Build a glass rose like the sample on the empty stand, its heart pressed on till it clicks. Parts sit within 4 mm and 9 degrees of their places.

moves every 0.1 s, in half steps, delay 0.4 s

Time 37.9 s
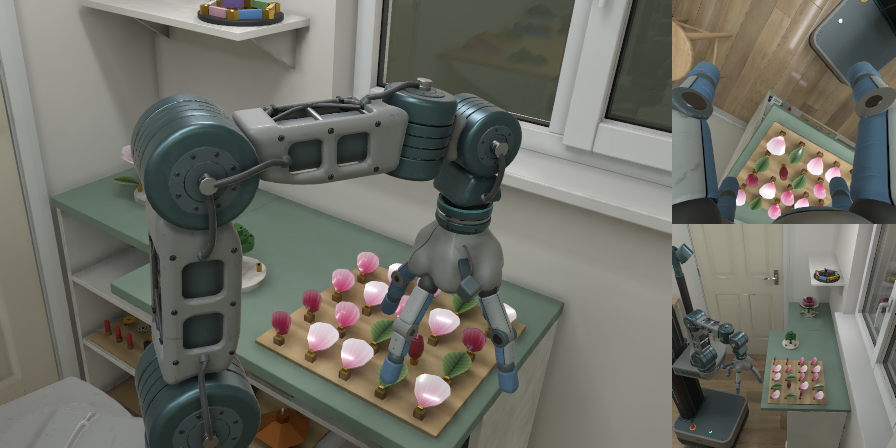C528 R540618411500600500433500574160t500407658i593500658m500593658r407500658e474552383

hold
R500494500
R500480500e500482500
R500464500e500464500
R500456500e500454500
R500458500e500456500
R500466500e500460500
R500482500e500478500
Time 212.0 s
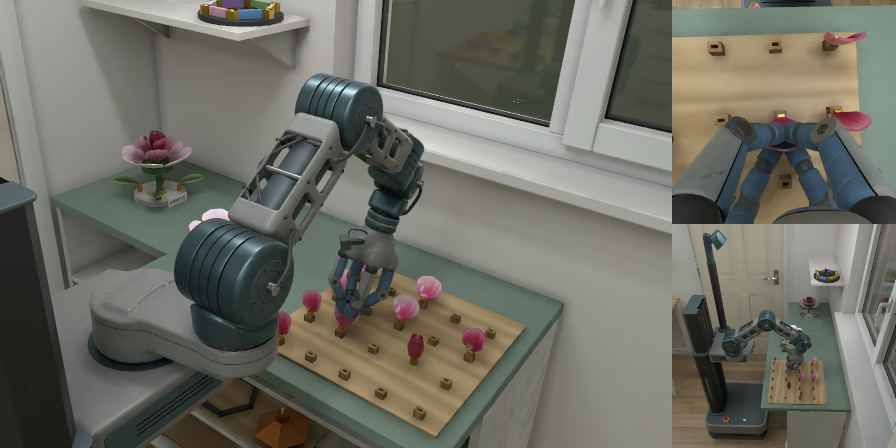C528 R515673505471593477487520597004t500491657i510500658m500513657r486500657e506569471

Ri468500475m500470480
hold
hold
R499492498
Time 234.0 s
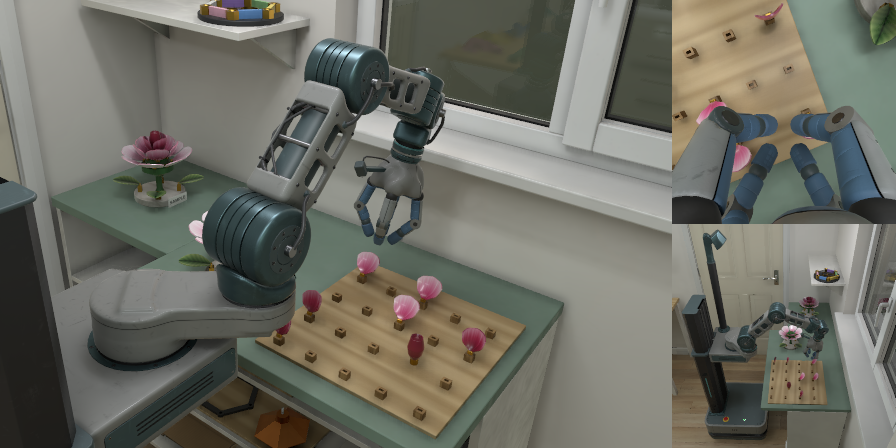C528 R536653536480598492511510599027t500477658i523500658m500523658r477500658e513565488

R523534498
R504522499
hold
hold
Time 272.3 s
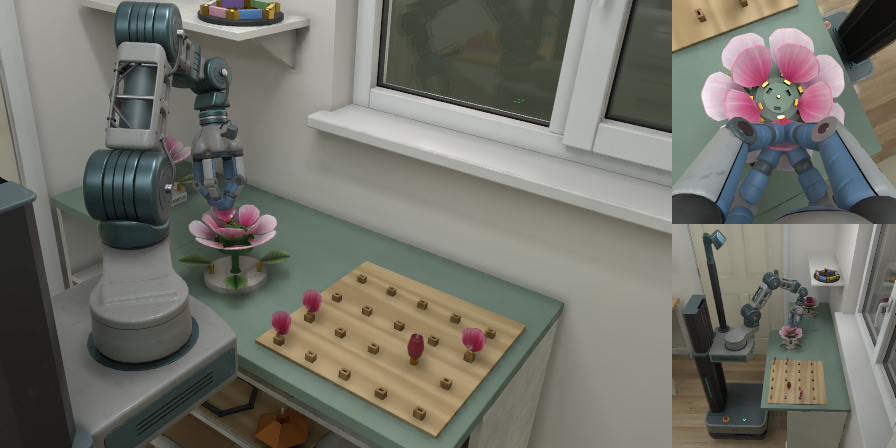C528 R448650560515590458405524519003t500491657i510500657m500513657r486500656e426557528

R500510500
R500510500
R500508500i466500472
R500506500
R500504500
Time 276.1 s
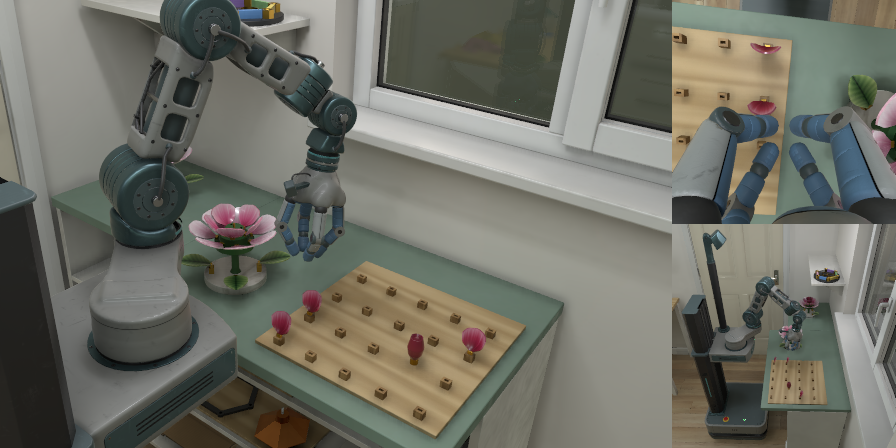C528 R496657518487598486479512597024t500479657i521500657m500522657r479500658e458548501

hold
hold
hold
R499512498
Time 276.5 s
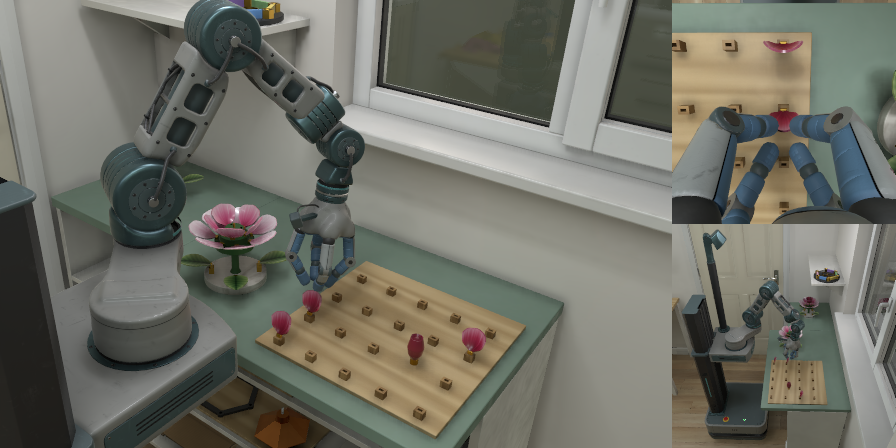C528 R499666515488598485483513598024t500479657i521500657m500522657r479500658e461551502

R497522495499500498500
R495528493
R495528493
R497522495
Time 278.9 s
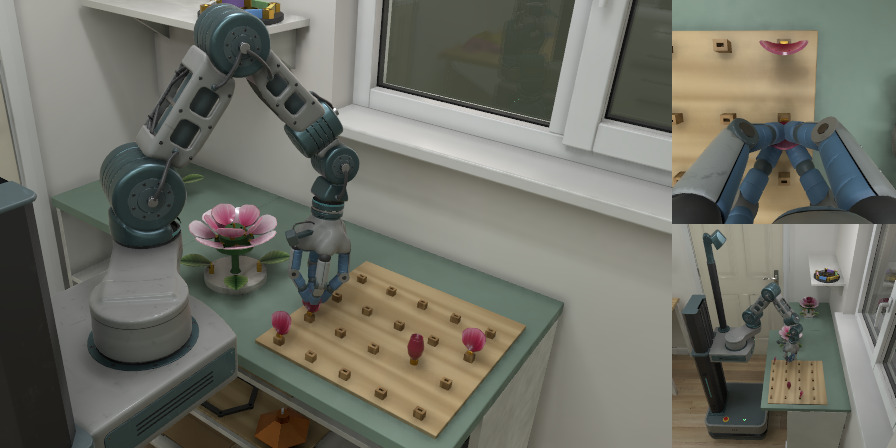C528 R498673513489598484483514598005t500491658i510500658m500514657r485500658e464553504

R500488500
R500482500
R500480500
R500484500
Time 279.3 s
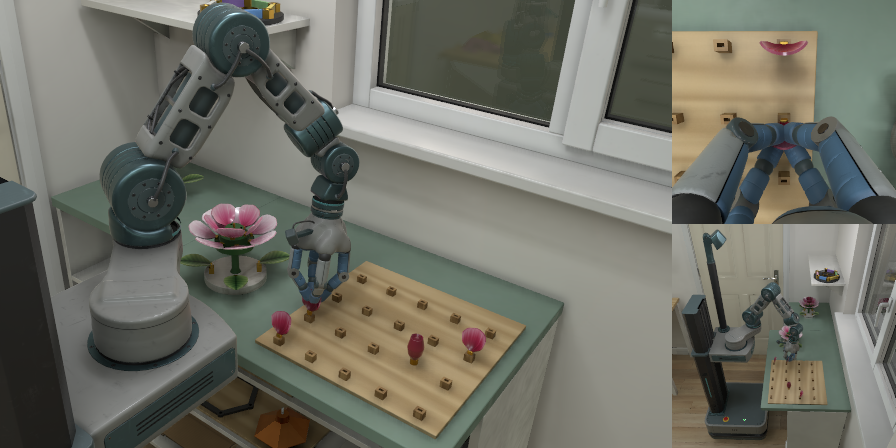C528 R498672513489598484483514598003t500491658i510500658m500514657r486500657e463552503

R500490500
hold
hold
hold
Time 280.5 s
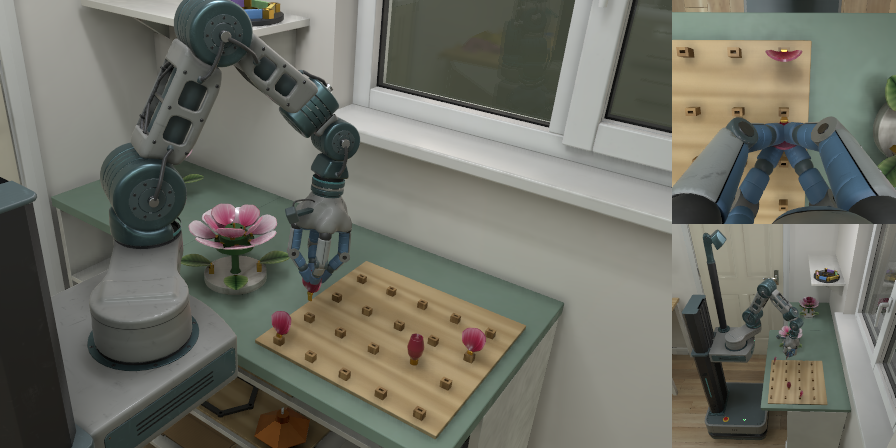C528 R497657514490598484482514597003t500491658i510500658m500513657r486500657e455547499

R420442570500442500500
R413460577500438500500
R409476582498436501500e454504511
R407486584500438503500e460506519
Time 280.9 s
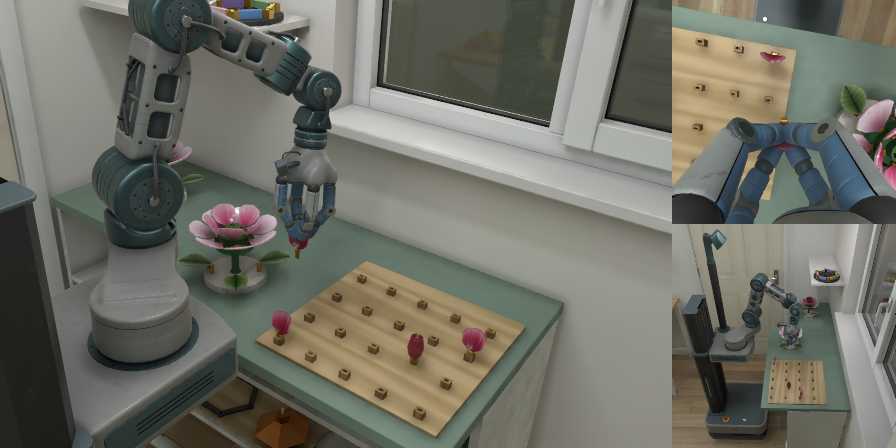C528 R487638523495598482458514590003t500491658i510500658m500513657r486500657e439543496

R409492580501444502500t500522485m500471481r530499480
R418498571500452500500
R436512558500464500500
R453526544501478502500
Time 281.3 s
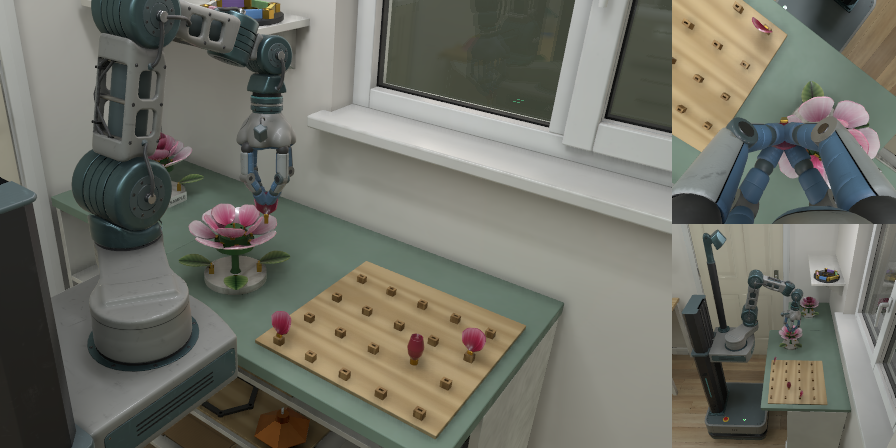C528 R468632540503598481422514561003t500491658i510500658m500513657r486500657e429543497

R471538525501490502500
R487544512
R498538504
R503526500503500500500
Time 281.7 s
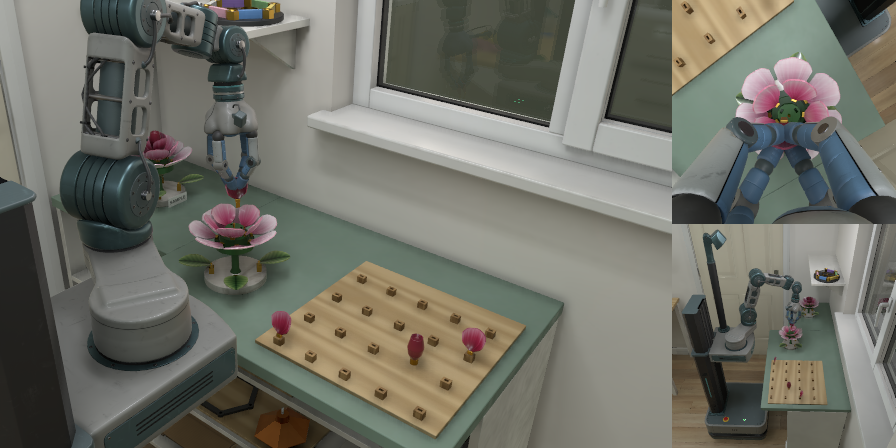C528 R454634553508598482409514538003t500491657i510500658m500513657r486500657e425544503

R502512499
hold
hold
hold
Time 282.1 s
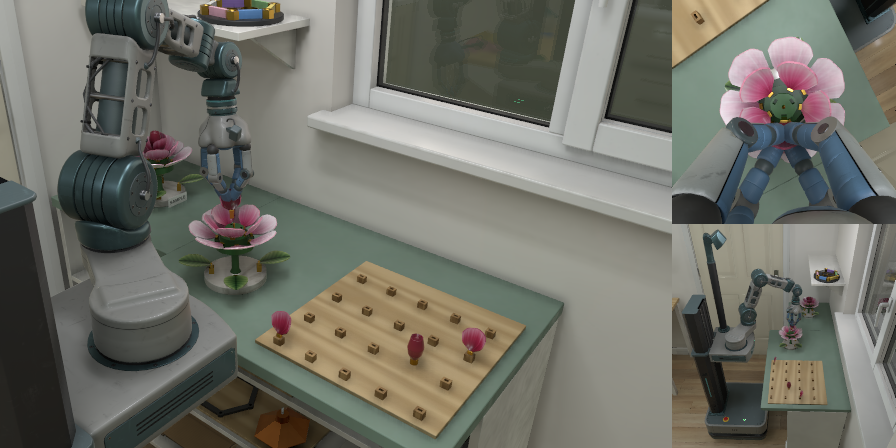C528 R452642555508598483408514537003t500491657i510500658m500513657r486500657e425546506

R500506500r530499480
R500512500497500500500r530499480
R500510500r530499480
R500506500r530499480
R500506500r530499480
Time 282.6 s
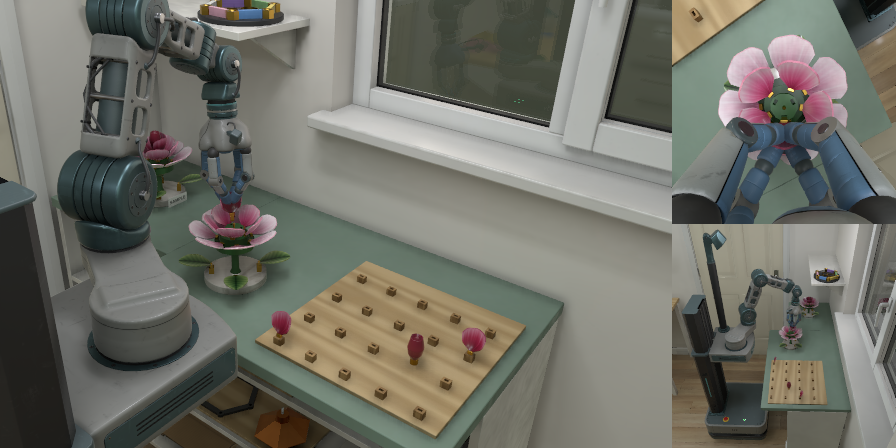C528 R452643555508598484408514537003t500491657i510500658m500513657r486500657e425546506

R500506500r530499480
Rt500523484r530498480
Rr530498480
Rr530498480
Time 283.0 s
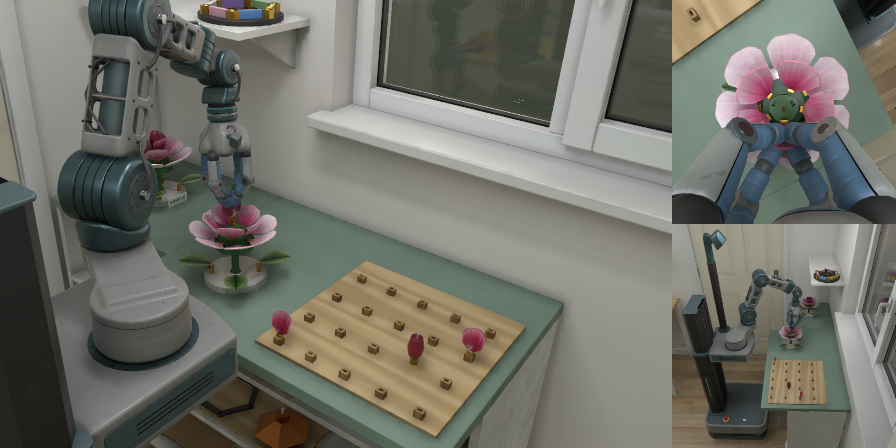C528 R452645555508598482408514536003t500491657i510500658m500513657r486500657e426547507

Rr530498480
R500502500r530498480
R500506500r530498480
R502508499r530498480
R502510499r530498480
R500508500r530498480
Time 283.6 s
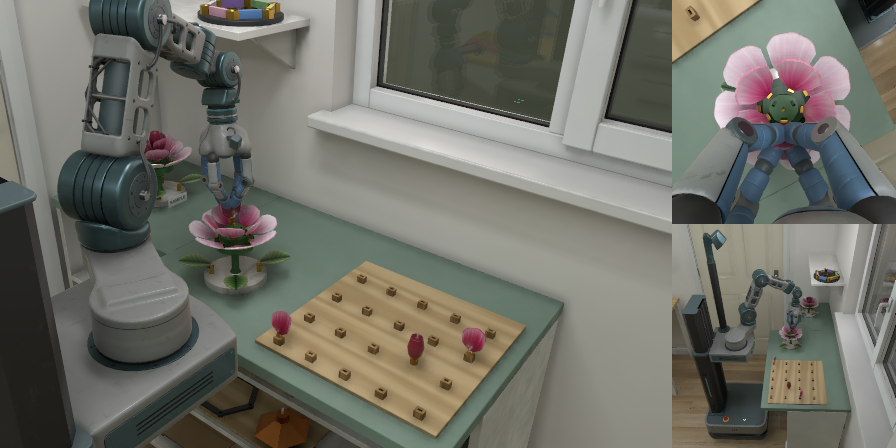C528 R452645555508598482408514536003t500491657i510500658m500513657r486500657e426547508

R500506500r530498480
R500504500r530498480
Rr530498480
Rm501472481r530498480
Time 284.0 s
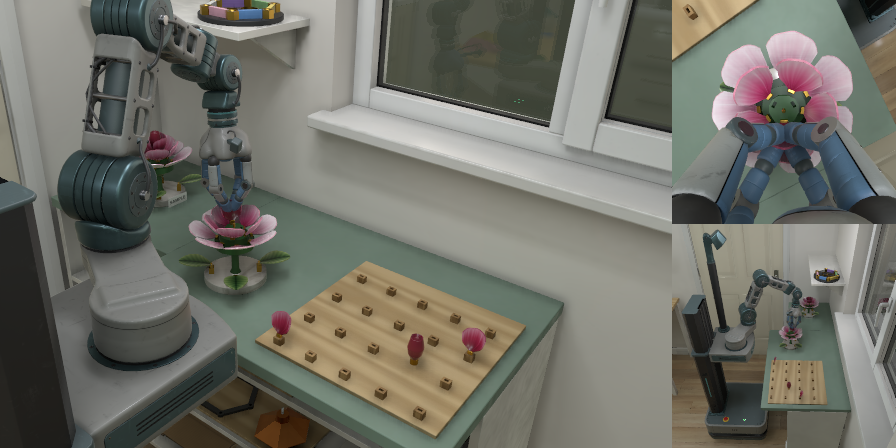C528 R453647555508598482408514536003t500491657i510500658m500513657r486500657e426547509

Rr530498480
Rr530498480
Rt500518489i476500484m500478487r523498486
Rt500506497i491500495m500492496r508499496
Rt500499500i501500500m500501500r499500500
Rt500497500i503500500m500503500r497500500
Rt500495500i505500500m500505500r495500500
Rt500490500i510500500m500510500r490500500
R500502500t500489500i511500500m500511500r490500500
Ri507500500m500505500r496500500
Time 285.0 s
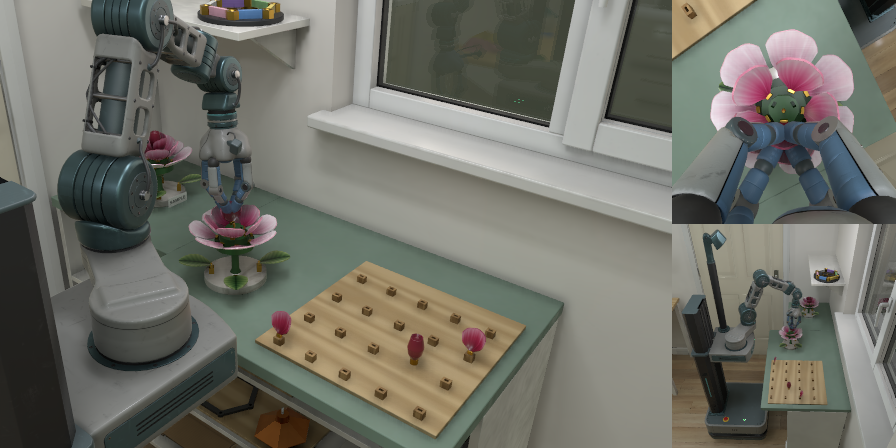C528 R452648555508598482408514536006t500490658i511500658m500515657r485500658e426547509

Rt500498500i502500500m500498500r502500500
hold
R500498500
R500488503
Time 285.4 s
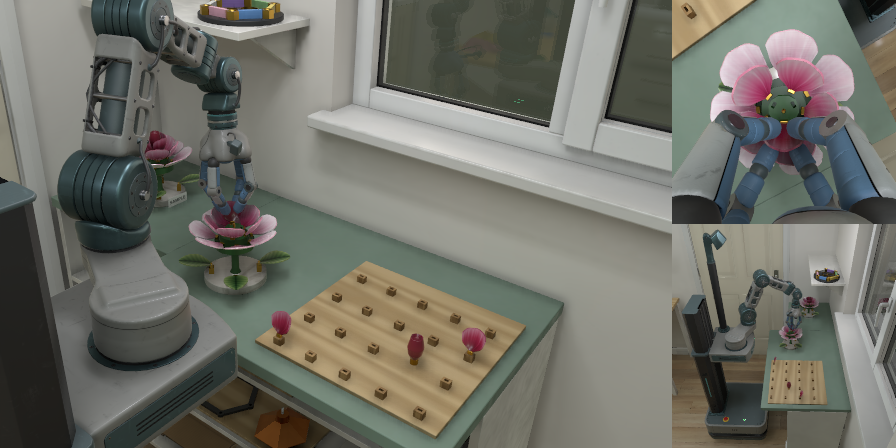C528 R452648555508598482408514536027t500479658i521500658m500525657r475500658e426547509

R499476506
R496462508
R494454509
R503462498500506500500
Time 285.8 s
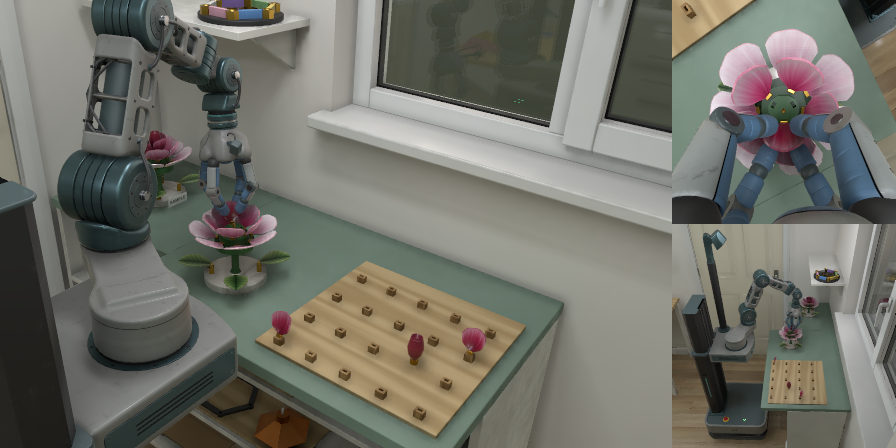C528 R452648555508598482408514536025t500478658i522500658m500522657r478500658e426547508

R515476477500514500500
R533488447500526500500e501492467
R547494425500536500500e504490458
R557498405498546501500e508488453
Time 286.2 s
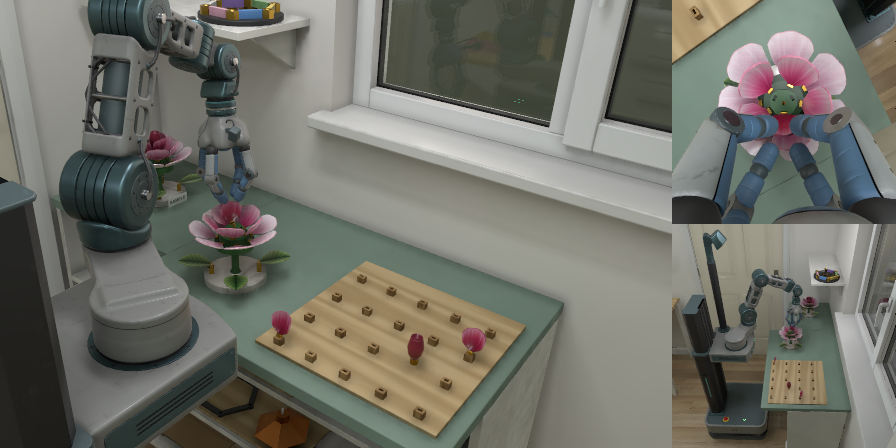C528 R452639557508598483408514537024t500479658i522500658m500522657r478500658e425546506

R565502395498554501500
R567512391498558501500
R565522392500558500500
R563538396500556500500
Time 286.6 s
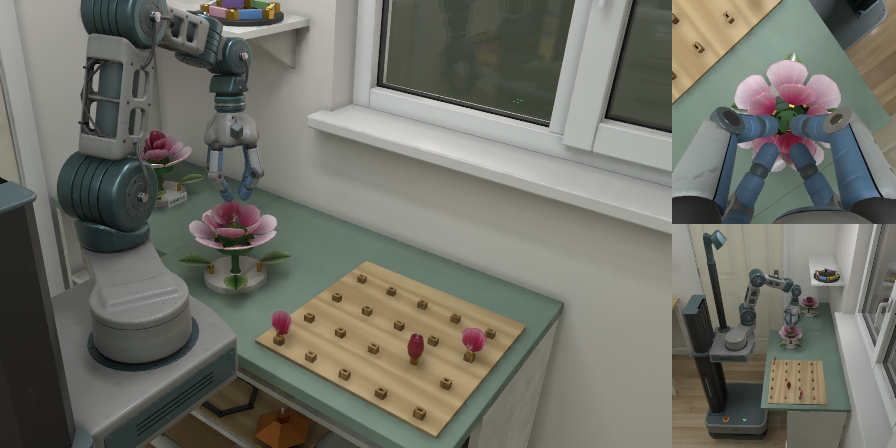C528 R459637544504598482418514556024t500479658i522500658m500522657r478500658e426543497

R561550400498554501500
R557564408497548500500
R551574417499538498500
R537576432499526498500
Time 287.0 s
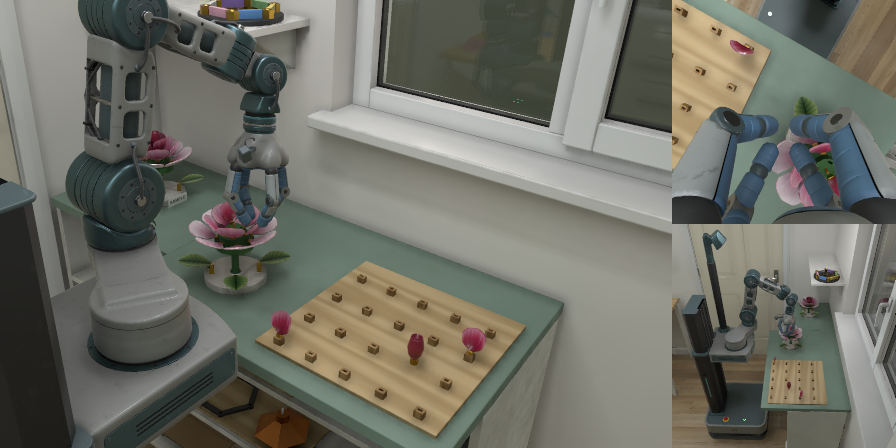C528 R473641521496598482448513585024t500479658i522500658m500522657r478500658e430542490

R526570450499516498500
R513554473499508498500
R505534489
R500516497
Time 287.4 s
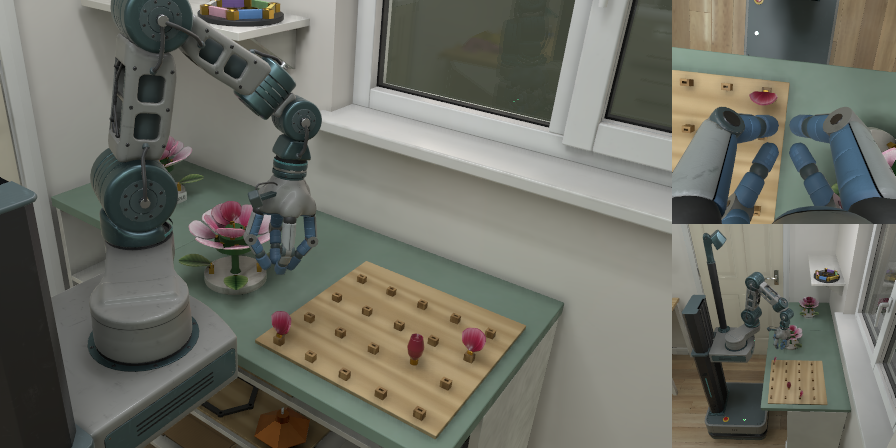C528 R483653504490598484476513596024t500479658i522500658m500522657r478500658e440542491

hold
hold
hold
R499512498
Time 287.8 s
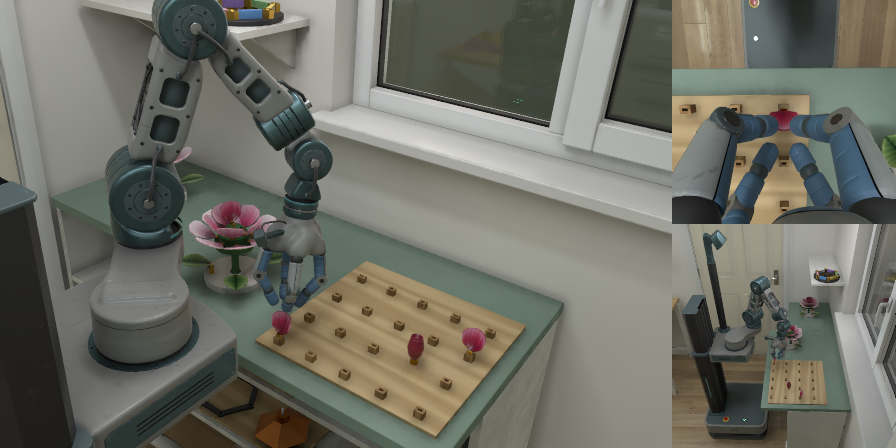C528 R486665497488598484484514598024t500479658i522500658m500522657r478500658e451545493

R497522495
R495528493e511512505
R495528493e508516504
R494522495e507512503
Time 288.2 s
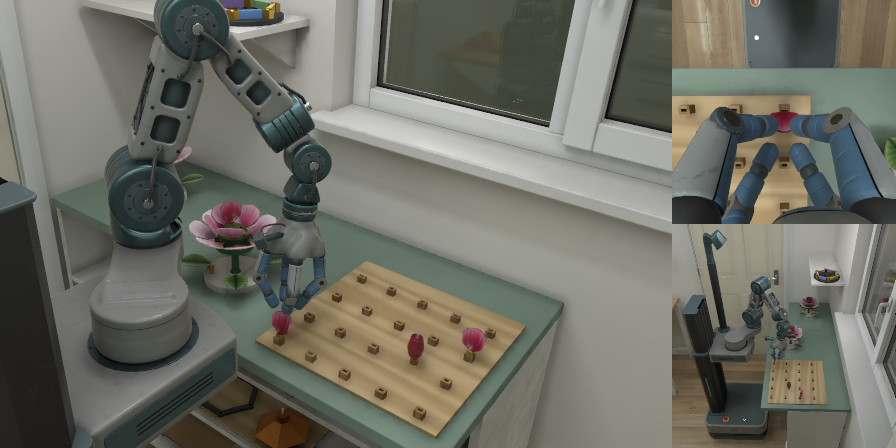C528 R486666497489598484483514598024t500479658i522500658m500522657r478500658e452545494

R498512497
R500506497
hold
R500500500
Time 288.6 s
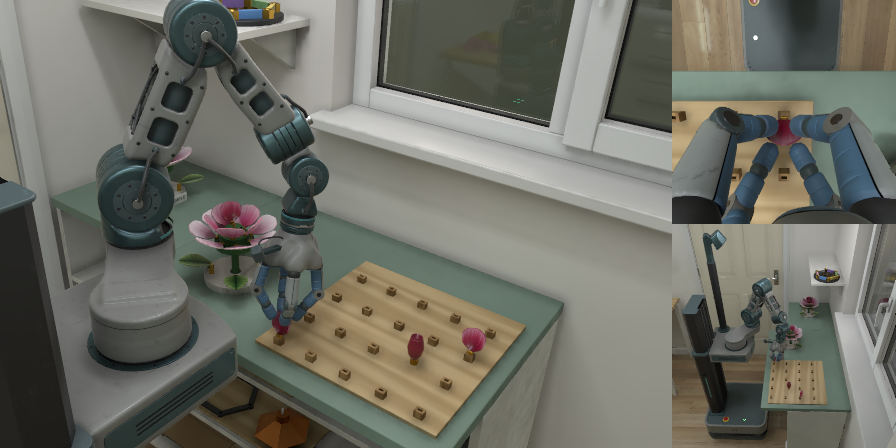C528 R485671495489598484483514598024t500479658i522500658m500522657r478500658e454547494

Rt500505500i494500500m500496500r505500500
hold
Rt500506500i494500500m500495500r505500500
Rt500506500i494500499m500495500r506500500
Rt500506500i494500500m500495500r506500500
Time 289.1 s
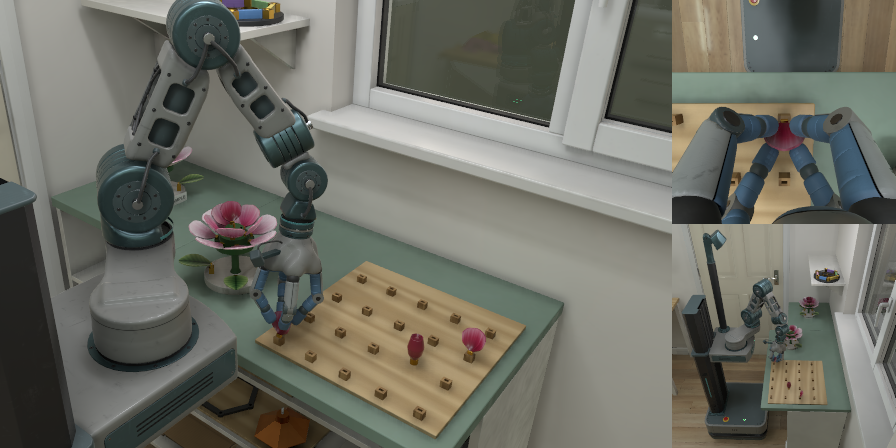C528 R485673495489598484483514598024t500479658i522500658m500522657r478500658e455548495

Rt500506500i494500500m500499500r501500500
Rt500506500i494500500m500501500r500500499
Rt500507499i493500499
Rt500509494i487500492m500486493r516500492
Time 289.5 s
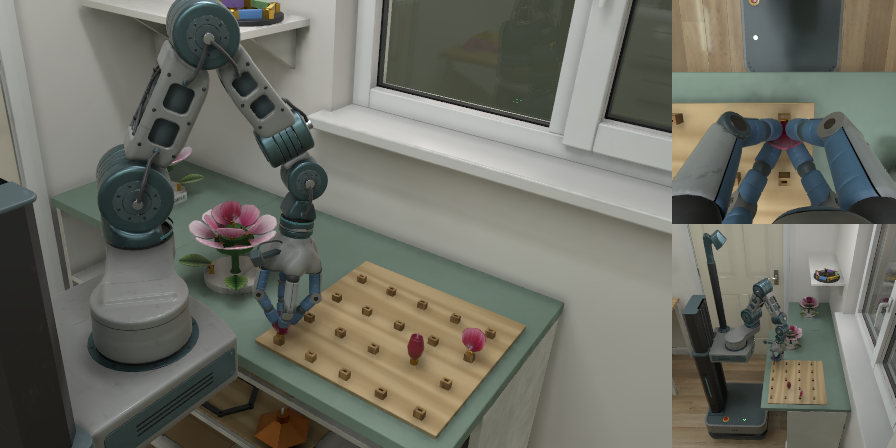C528 R485673495489598484483514598012t500486658i514500658m500517658r484500658e455548495

Rt500516489i476500484m500474486r527500485
Ri476500483m500475486r527500485
R500498500t500516490
R500496500i476500484m500477486r525500485
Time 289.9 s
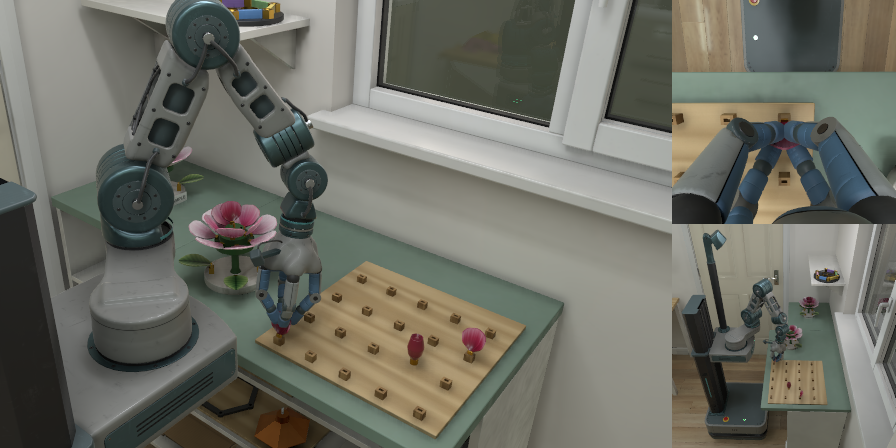C528 R485673495489598484483514598009t500490659i511500659m500518658r483500658e455548495

R500492500t500516490i475500483m500476486r526500484
R500490500t500517489m500476485
R500486500i474500482m500475485r527500483
R500482500
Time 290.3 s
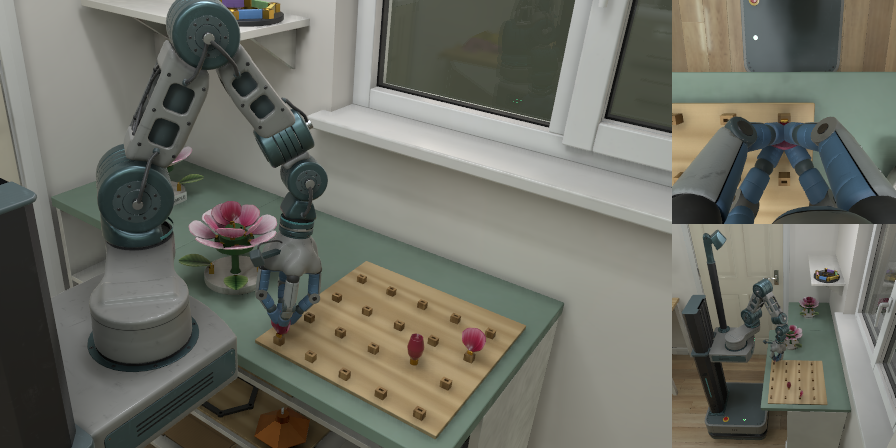C528 R485672495489598484483514598005t500491657i510500658m500514657r486500657e455548494

R500482500t500518489i473500481m500474484r528500483
R500486500r528500482
R500492500t500519488i472500480m500473483r529500481
Ri471500479
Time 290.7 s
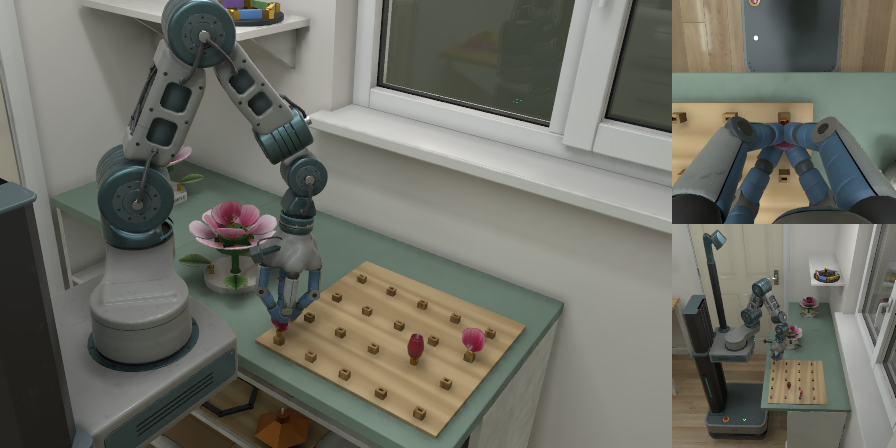C528 R485670495489598484483514598004t500491657i510500658m500514657r486500657e452547494

Rt500519487m500473482r530500480
Rt500520487i470500478m500472482
Ri470500477m500472481r531500479
Ri469500477m500471481
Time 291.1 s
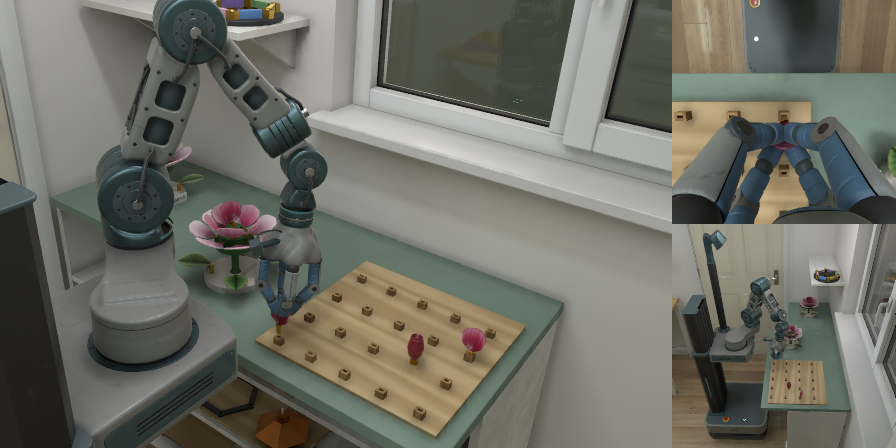C528 R485667495489598484483514598004t500491657i510500658m500514657r487500657e450546493

R500498500t500521486i469500476m500471480r532500478
R500488500
R500472500
R500448503
R495424511501504502500
R485406528501514502500
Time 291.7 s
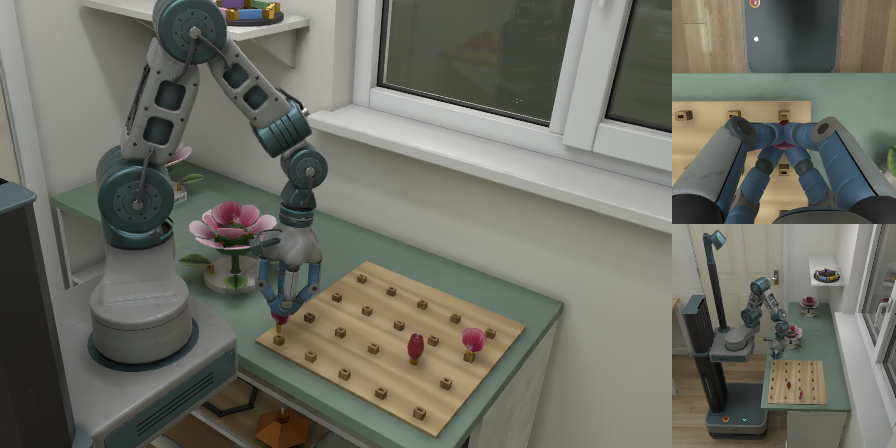C528 R485666495489598484483514598004t500491657i509500657m500514657r487500657e450546493

R476400549500526500500
R466406569500540500500
R459416584501550502500
R454430594500558503500
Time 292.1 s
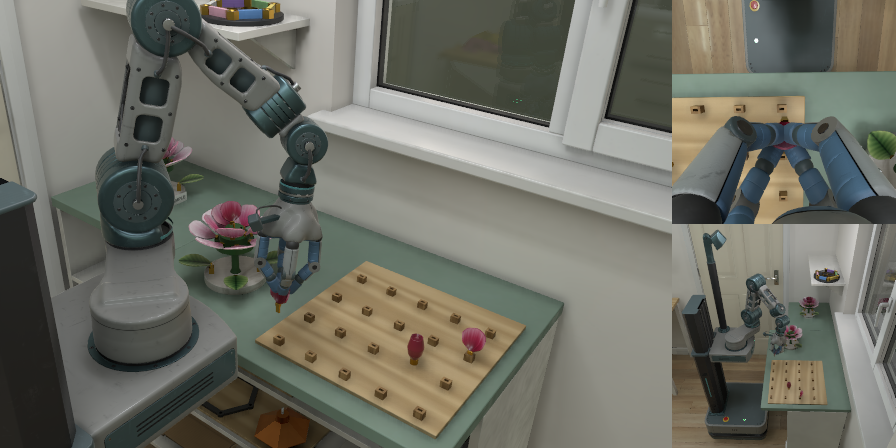C528 R484651498489598486488513598004t500491657i509500657m500514657r487500657e438542489

R453444603500562503500
R452464608501564502500
R452480611501564502500
R456492603501560502500i468500476m500471482
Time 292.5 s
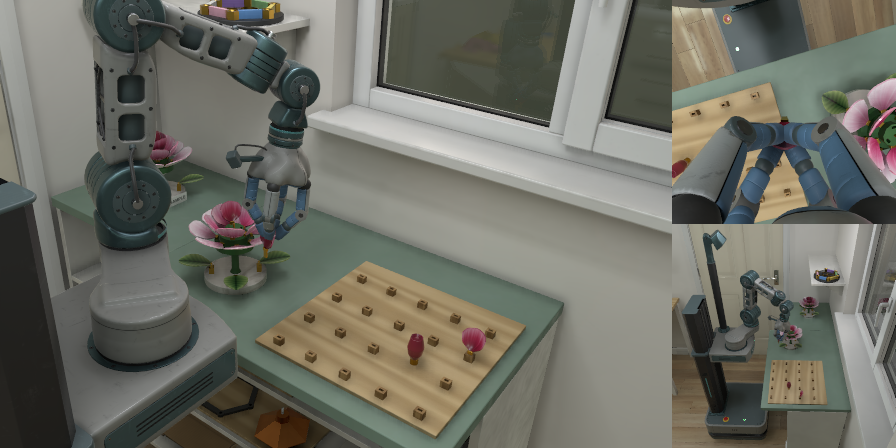C528 R476633515485598490522513597004t500491657i509500657m500514657r487500657e429541487

R464504590503552500500
R473526566503538500500
R480546544503526500500
R491556521503514500500
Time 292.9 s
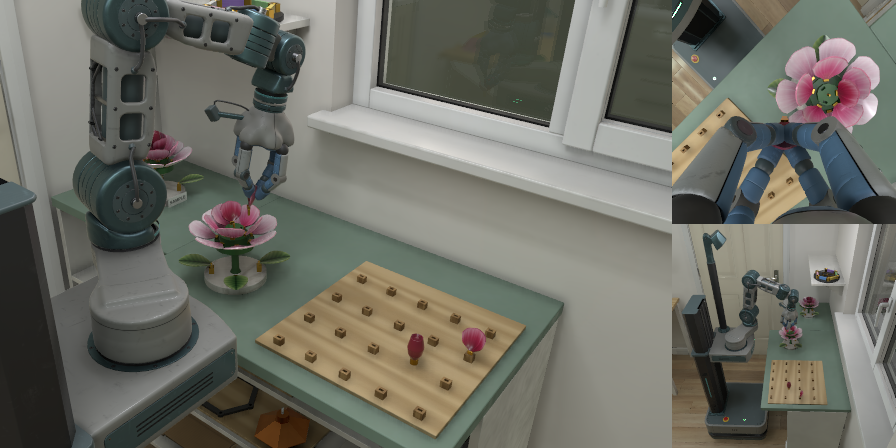C528 R466628538483598496562514577004t500491657i509500657m500514657r487500657e430542490

R497554507
R500544500501502502500
R500528500
R500514500
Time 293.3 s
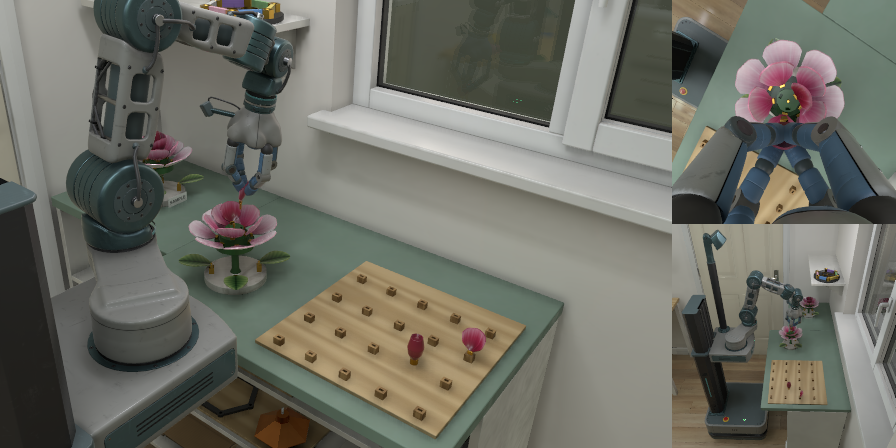C528 R462636548483599501576513563004t500491657i509500657m500514657r487500657e433544496

hold
hold
hold
R498506501502500496500i468500475m500472481r531499479
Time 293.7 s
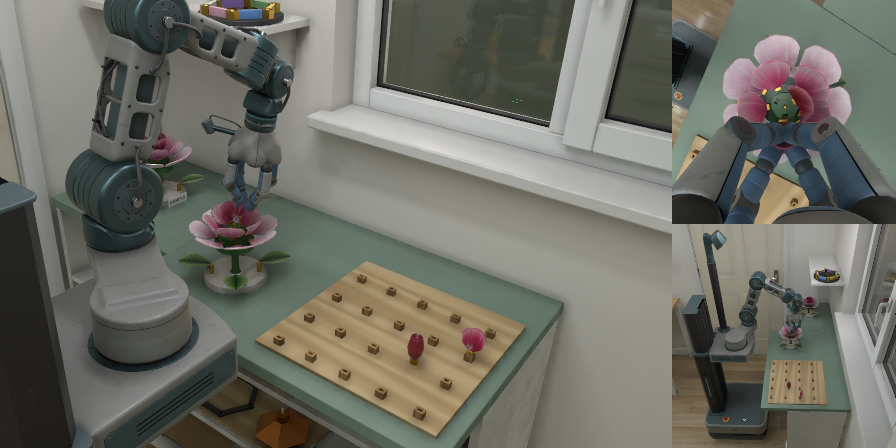C528 R462642548482598501577513563004t500491657i509500657m500514657r487500657e434544498

R498510501
R498510501
R501508502
R500506500
R499506498
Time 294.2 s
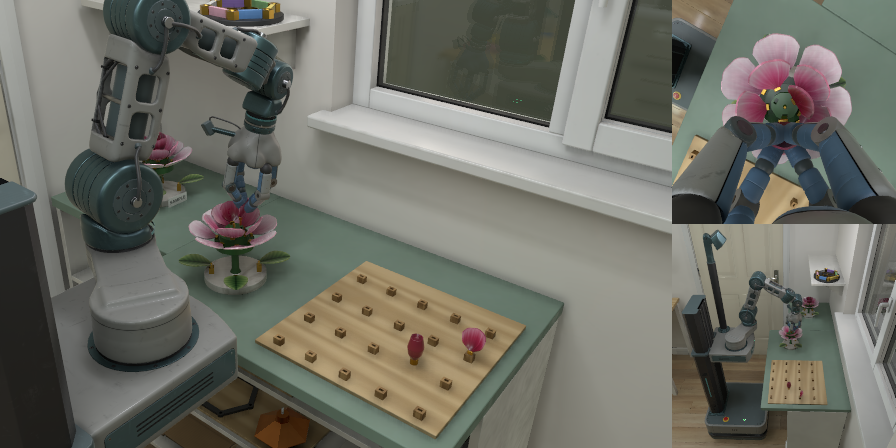C528 R461643548484599502577512563004t500491657i509500657m500514657r487500657e434544497

hold
hold
hold
R500504500
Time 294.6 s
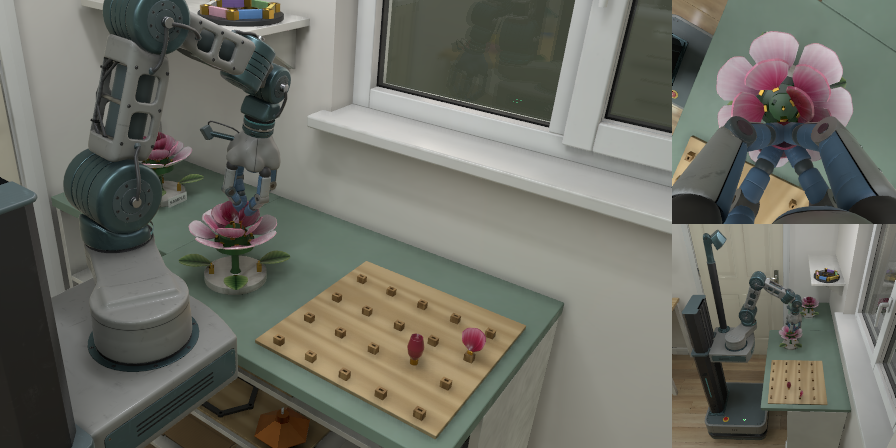C528 R461645549484599502577511563004t500491657i509500657m500514657r487500657e434545498

R500510500
R500510500
R500508500
R500506500
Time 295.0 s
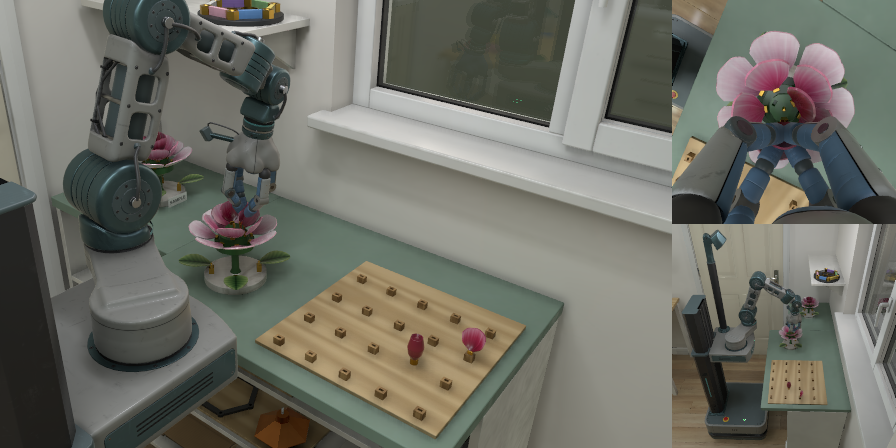C528 R461646548484599502577511563004t500491657i509500657m500514657r487500657e434545498

R500504500
R500502500
hold
hold
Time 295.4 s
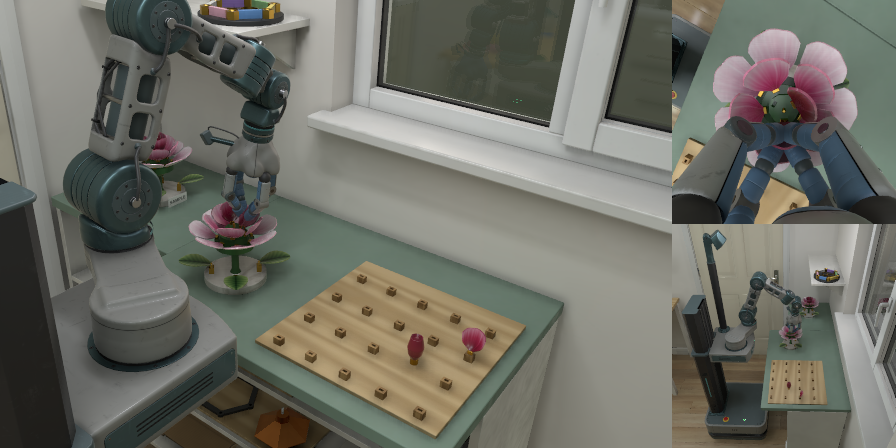C528 R461647548484599502577511563004t500491657i509500657m500514657r487500657e435545499

Rt500511493i482500489m500485492r517500491
Rt500500501i500500501m500500501r499500500
Rt500498500i502500500m500502500r498500500
Rt500496500i504500500m500504500r496500500
Rt500490499i510500499m500509499r492500499
Rt500489500i510500499m500510499r491500499
Rt500491500i509500500m500507500
Rt500497500i504500500m500499500r499500500
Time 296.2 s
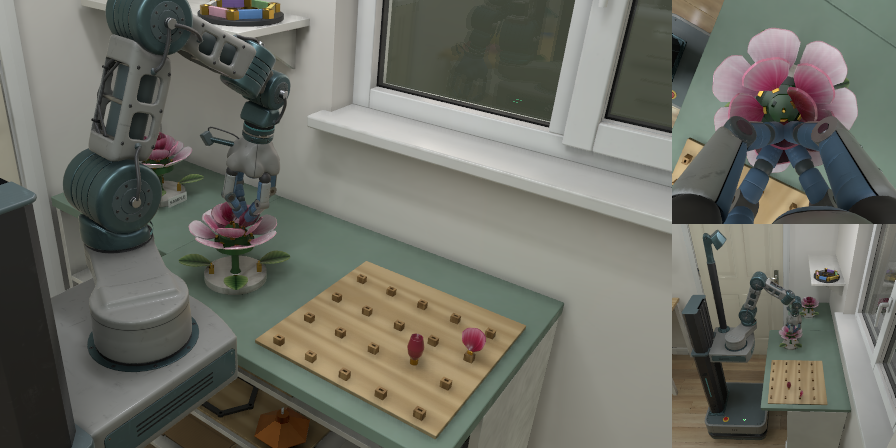C528 R461648549484599502577511563008t500489658i511500658m500516658r484500658e435545499

R503494500i501500500r502500500
R506484498t500501500
R510468497r502500500
R514454500
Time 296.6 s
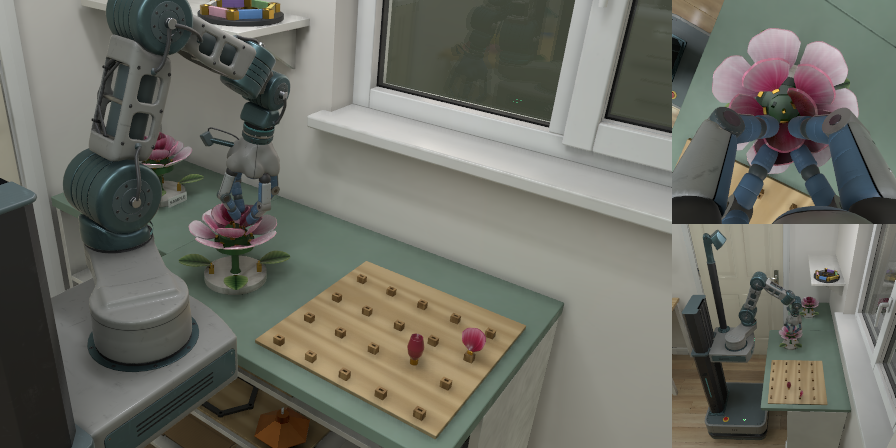C528 R461648549484599502577511563029t500477657i522500657m500525657r475500657e435545499

R523454494500498500500
R536470484500494500500
R559486470500490500500
R585496457498484501500e536506506
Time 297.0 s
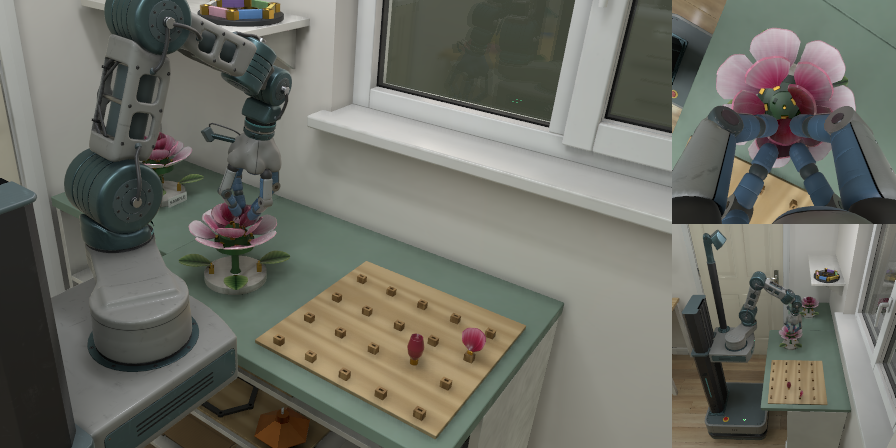C528 R463643548484599502577511563025t500478657i522500657m500522657r478500657e434544497

R603504448498476501500
R611510442498470501500
R616516442500466500500
R616522442500462500500
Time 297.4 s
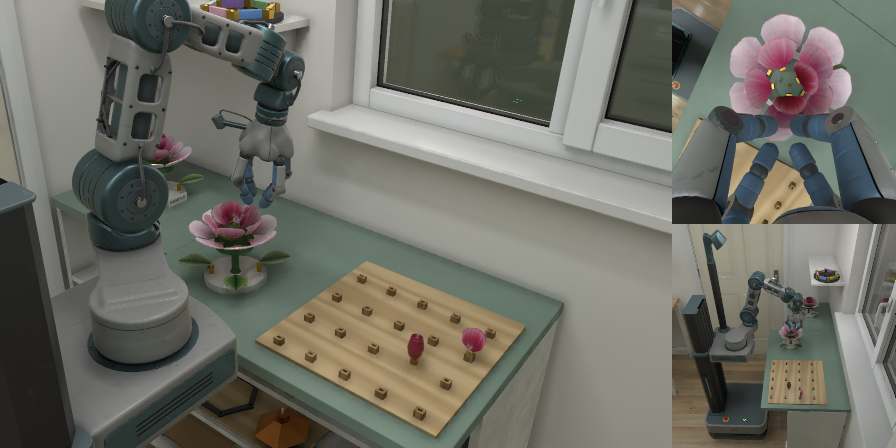C528 R473637544484599502573511567024t500478657i522500657m500522657r478500657e438544496

R616526442500460500500
R616528442497460500500
R614528443497458500500
R613528441499458498500e583532507
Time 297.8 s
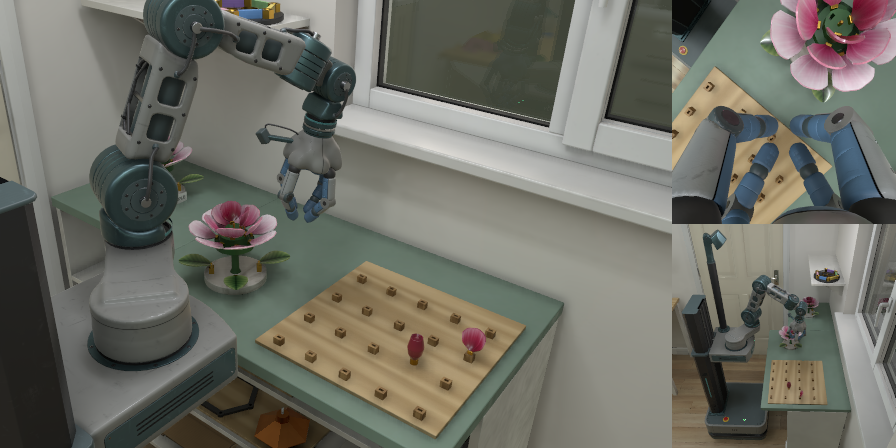C528 R496640531483599498556511582024t500478657i522500657m500522657r478500657e454547498

R614528443499458498500
R614528443499460498500
R616528442499462498500
R616530442499464498500
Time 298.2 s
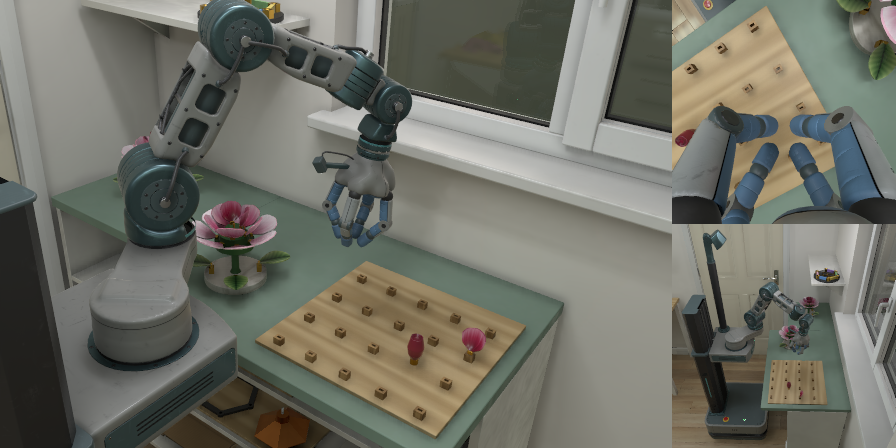C528 R518645520483598493533513594024t500478657i522500657m500522657r478500657e468550499

R614530443499470498500
R614530443499476498500
R603534448499482498500
R583544455499490496500
